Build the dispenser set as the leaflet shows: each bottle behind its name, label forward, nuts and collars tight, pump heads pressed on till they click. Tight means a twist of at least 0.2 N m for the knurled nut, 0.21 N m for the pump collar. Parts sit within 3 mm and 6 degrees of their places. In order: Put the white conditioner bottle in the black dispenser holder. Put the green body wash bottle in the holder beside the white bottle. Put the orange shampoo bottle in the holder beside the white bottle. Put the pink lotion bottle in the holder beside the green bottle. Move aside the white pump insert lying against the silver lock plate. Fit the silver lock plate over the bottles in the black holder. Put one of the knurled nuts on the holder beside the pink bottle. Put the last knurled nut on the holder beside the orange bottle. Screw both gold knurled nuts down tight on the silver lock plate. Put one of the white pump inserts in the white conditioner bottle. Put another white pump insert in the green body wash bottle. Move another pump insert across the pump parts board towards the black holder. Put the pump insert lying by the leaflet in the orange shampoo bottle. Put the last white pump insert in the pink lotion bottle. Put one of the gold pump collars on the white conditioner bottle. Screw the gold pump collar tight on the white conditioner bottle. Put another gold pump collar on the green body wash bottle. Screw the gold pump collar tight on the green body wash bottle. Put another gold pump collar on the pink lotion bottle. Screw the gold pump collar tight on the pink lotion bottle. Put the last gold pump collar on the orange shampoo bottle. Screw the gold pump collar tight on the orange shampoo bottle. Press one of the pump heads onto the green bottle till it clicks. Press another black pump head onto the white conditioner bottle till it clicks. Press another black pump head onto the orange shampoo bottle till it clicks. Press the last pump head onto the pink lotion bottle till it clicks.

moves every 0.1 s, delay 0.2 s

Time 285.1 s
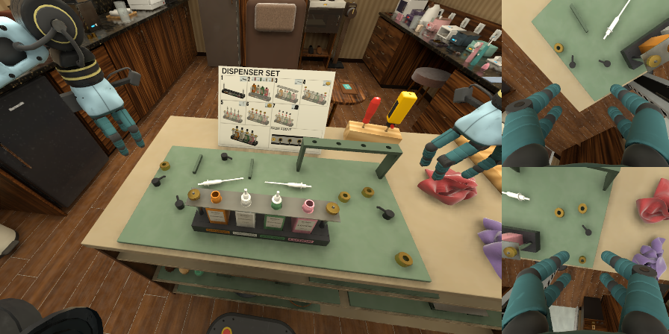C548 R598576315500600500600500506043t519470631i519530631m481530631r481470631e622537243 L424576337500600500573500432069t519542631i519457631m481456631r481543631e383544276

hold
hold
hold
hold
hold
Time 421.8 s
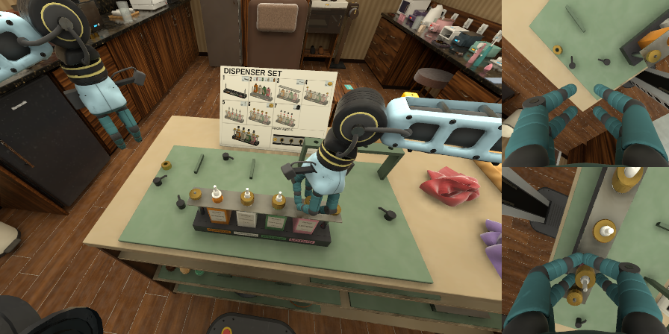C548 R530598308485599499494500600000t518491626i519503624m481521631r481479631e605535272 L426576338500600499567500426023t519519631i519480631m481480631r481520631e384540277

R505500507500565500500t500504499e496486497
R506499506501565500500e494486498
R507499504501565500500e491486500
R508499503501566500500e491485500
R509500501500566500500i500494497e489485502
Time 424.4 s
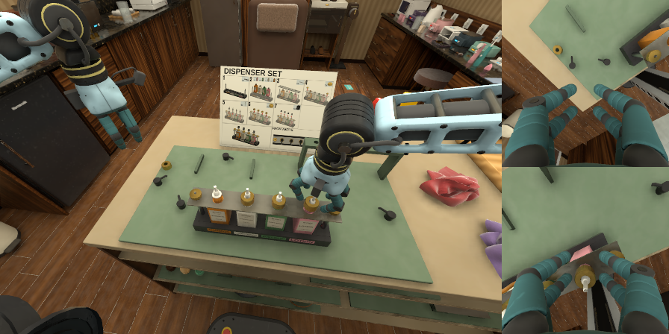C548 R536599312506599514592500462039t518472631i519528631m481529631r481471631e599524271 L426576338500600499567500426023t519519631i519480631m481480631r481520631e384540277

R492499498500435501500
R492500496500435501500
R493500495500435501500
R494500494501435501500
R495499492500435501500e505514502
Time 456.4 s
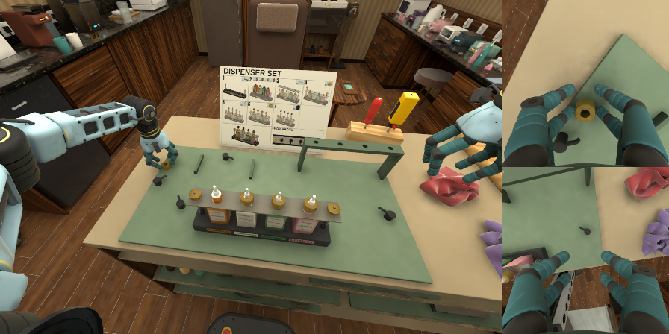C548 R598576314500600500596500471043t518470631i519530631m481530631r481470631e622537243 L419633373496600507588500547022t519518631i519480631m481477632r481523632e402555298

Lt500493497i500512496m500515496r500486496
Lt500487494i500520491m500524491r500476491
Lt500485493i500522489m500529487r500471487
Lt500491496i500514493m500527488r500472488
Lt500496499i500507497m500524490r500475490
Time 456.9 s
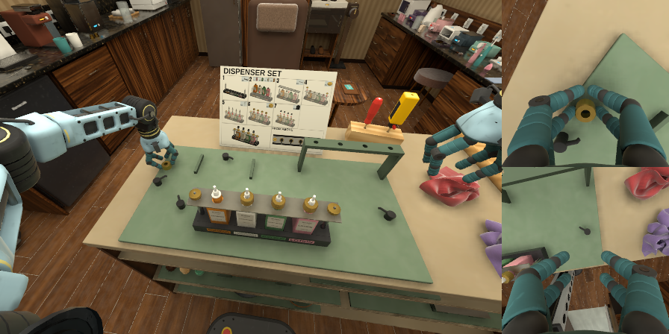C548 R598576314500600500596500471043t518470631i519530631m481530631r481470631e622537243 L419633373496600507588500547000t519507627i519495626m481479631r481522631e402555298

L500493497t500498499i500504498m500522491r500478491
L502482495500497500500t500498499i500503499m500520492r500479492
L510471488500489499500t500499499i500502499m500519493r500481493
L522465476500476498500t500499500i500501500m500518494
L532463465499465498500t500499500r500482494
L537464458498459498500i500501499r500482493
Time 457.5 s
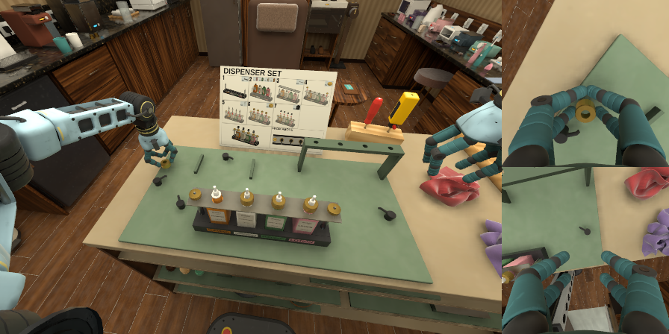C548 R598576314500600500596500471043t518470631i519530631m481530631r481470631e622537243 L422625370496600507582499557000t519508627i519495626m481479631r481522631e399551295

L540466455498456498500m500518494r500482494
L540467455498455498500t500499500i500500499m500517494r500483494e495483492
L541467454498454498500t500501500i500499500m500516494r500484494e498482494
L541467454497454499500e501482496
L541467454497454499500m500515495r500484495e503484498
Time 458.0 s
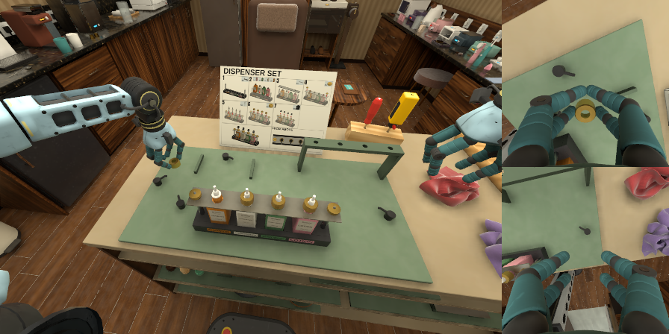C548 R598576314500600500596500471043t518470631i519530631m481530631r481470631e622537243 L437612354496600504539498592000t519508628i519494626m481479631r481522631e394544290

L541467454497455499500t500498500i500503500m500518494r500482494e506483500
L541467454497455500500t500497498i500505498m500520492r500479492e509482502
L541467454497455500500m500521492e512479503
L541467455497454501500t500498499i500503498m500519493r500481493e515478504
L541468455498454501500t500499500i500502499e518476504
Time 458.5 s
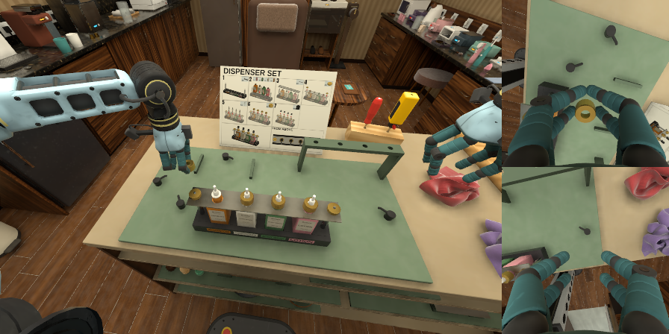C548 R598576314500600500596500471043t518470631i519530631m481530631r481470631e622537243 L456596333496600499467500594000t519508627i519495626m481479631r481522631e396536289

L539471456498456501500t500497499i500504498m500521492r500479492e520476504
L537475458498459501500
L530486465497465501500i500503498m500520492
L522499474498475501500t500498499r500480492
L513507484498485500500i500503499m500520493
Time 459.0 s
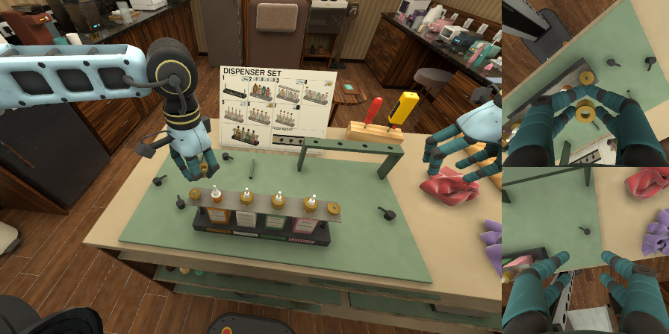C548 R598576314500600500596500471043t518470631i519530631m481530631r481470631e621537243 L471585317495600495421499561000t519508627i519495626m481479631r481521631e403526291

L506507492
L501504496499497499500m500520492r500479492
L499501498i500504498
hold
Li500503498
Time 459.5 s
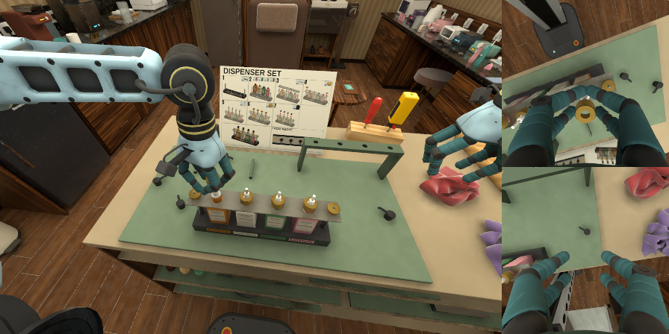C548 R598576314500600500596500471043t518470631i519530631m481530631r481470631e621537243 L475587311496600492411500546000t519508627i519495626m481479631r481521631e405525292

Li500503499m500520493r500480493
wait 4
L499501498m500519493r500481493
L499503497t500499500i500502499
L499507497
L499511497
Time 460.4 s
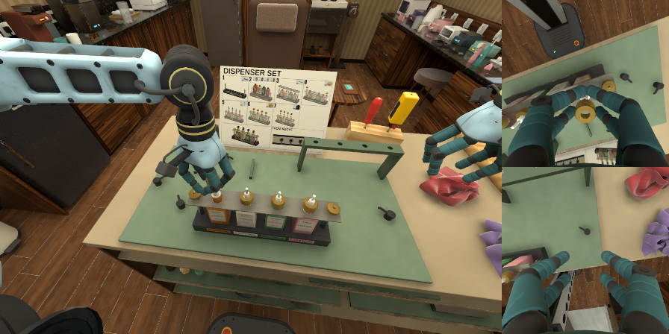C548 R598576314500600500596500471043t518470631i519530631m481530631r481470631e621537243 L475588311496600492411500546000t519508627i519495626m481479631r481521631e405526292

L499515498
L499518499m500518493
L499517499i500501499r500482493
L499514499m500518494r500482494
Lm500517494
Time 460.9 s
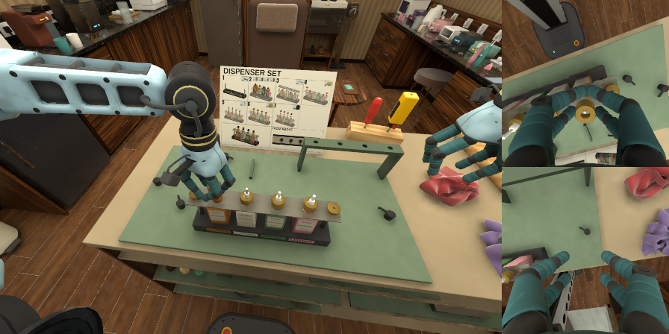C548 R598576314500600500596500471043t518470631i519530631m481530631r481470631e621537243 L475594311496600492411500546000t519508628i519495626m481479631r481521631e405528293

hold
hold
Lm500518494
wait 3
L500500499
L500500499500500501500
L500501499
L499502499
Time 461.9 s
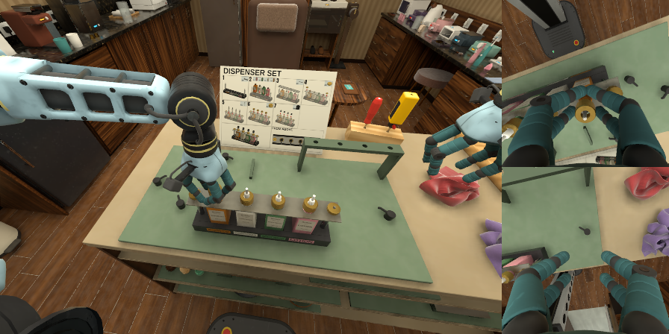C548 R598576314500600500596500471043t518470631i519530631m481530631r481470631e621537243 L475596311496600492411500546000t519508628i519494626m481479631r481521631e405528293

L499503499
L499503499
L499503499
L499503499
L499503499
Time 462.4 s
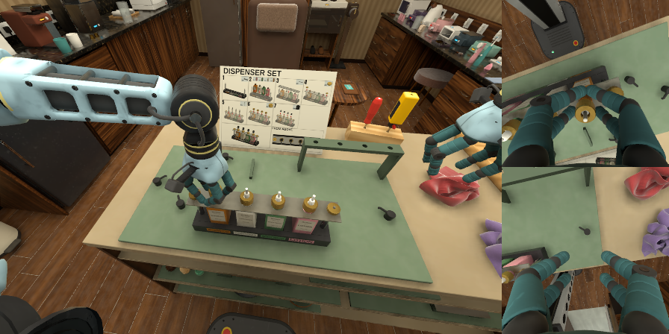C548 R598576314500600500596500471043t518470631i519530631m481530631r481470631e621537243 L475597311495600492411499546000t519508628i519494626m481479631r481521631e406529294

L499503499
hold
hold
hold
L500500500497501501500t500499500
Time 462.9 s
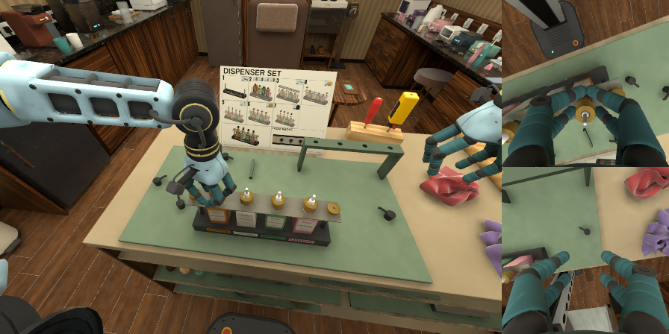C548 R598576314500600500596500471043t518470631i519530631m481530631r481470631e621537243 L475598311495600492411499546000t519508628i519494626m481479631r481521631e406529294

L500499501494504502500
L498499502495514502500m500517494
L497499502497527502500i500501500r500483494
L495500503499545501500t500500499i500501500m500516494e506501504
L494500505500558500500t500501500i500500501m500516495r500484495e504502503
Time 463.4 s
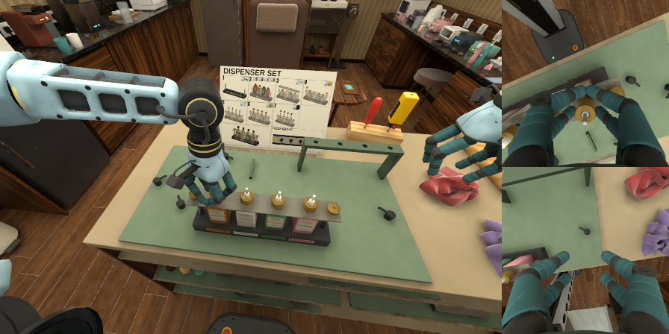C548 R598576314500600500596500471043t518470631i519530631m481530631r481470631e621537243 L475598312491599488422500563000t519508628i519494626m481479631r481521631e408530296

L495500507500566500500m500515495r500485495e502503503
L496500508500568500500t500498500i500502499m500518494r500482494e500504502
L498500508500569501500t500498499i500503498m500519493r500481493
L500500508500570500500m500518493
L502500507500570500500i500501499m500517494r500483494
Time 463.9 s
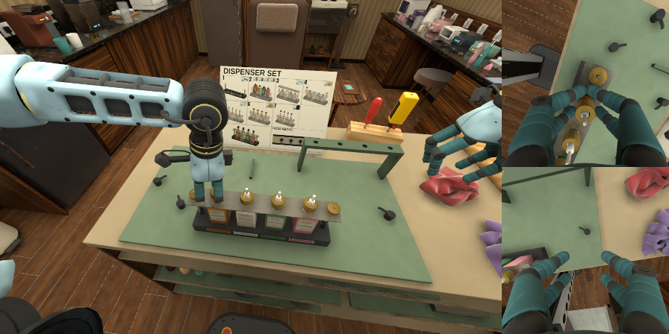C548 R598576314500600500596500471043t518470631i519530631m481530631r481470631e621537243 L473598315485599499497501600000t519508628i519494626m481479631r481521631e408531297

L503500507501570500500t500499500
L505500505501570500500t500498499i500502499m500518493r500481493e493506498
L507500504501570500500i500504499m500520493r500479493e492505497
L508500502500570500500m500519493r500480493
L509500501500570500500i500503499
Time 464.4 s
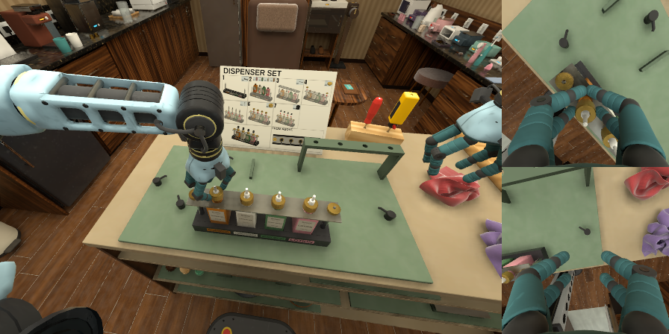C548 R598576314500600500596500471043t518470631i519530631m481530631r481470631e622537243 L476598319493599513589500545000t519508627i519495626m481479631r481522631e406534296

L509500499500570500500
L509500496500570499500e491510497
L508500495500570499500m500518493r500481493e492509497
L507500493500570499500i500502499e492509497
L506500491500570500500t500499500e494510499
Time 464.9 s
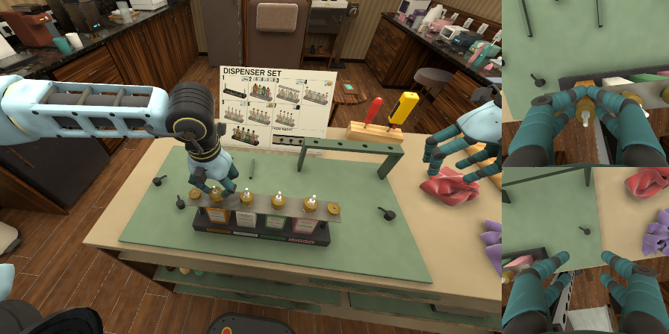C548 R598576314500600500596500471043t518470631i519530631m481530631r481470631e621537243 L480598319506599513589500455000t519508627i519495626m481479631r481522631e402538295

L504500490500569500500e496510500
L502500490500569500500e497510501
L500500490499569499500m500518494e499510502
L498500489499570499500i500501499m500517494r500482494e501509503
L496500489499570500500e502508504
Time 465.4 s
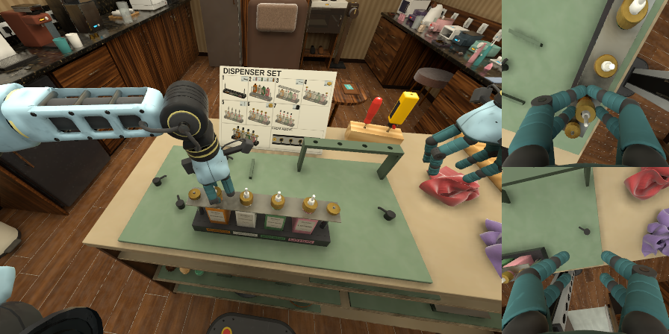C548 R598576314500600500596500471043t518470631i519530631m481530631r481470631e621537243 L482598315514599502508501400000t519508628i519495626m481479631r481522631e400542295

L495500490500570500500i500500499m500516494r500483494e504507505
L493500491500568500500t500499500e507506506
L493500493500560500500i500501500e507506506
L494500495500548500500m500517494e506503505
L496500497500530500500
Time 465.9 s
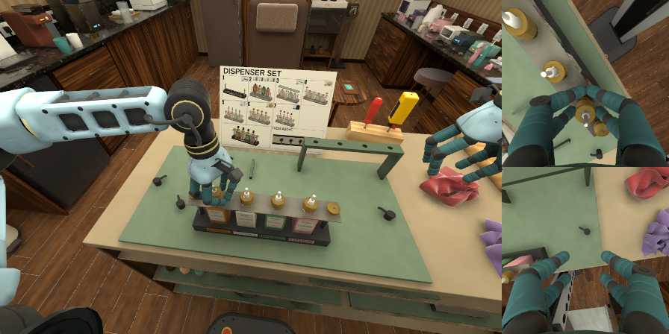C548 R598576314500600500596500471043t518470631i519530631m481530631r481470631e621537243 L480599312509599488420500439000t519508628i519494626m481479631r481522631e401545297

Lt500500499i500501500m500516495r500484495
Lt500501500i500499500m500515495r500485495
Lm500514495
Lt500499500i500502499m500517494r500483494
Lt500497499i500504498m500519493r500480493
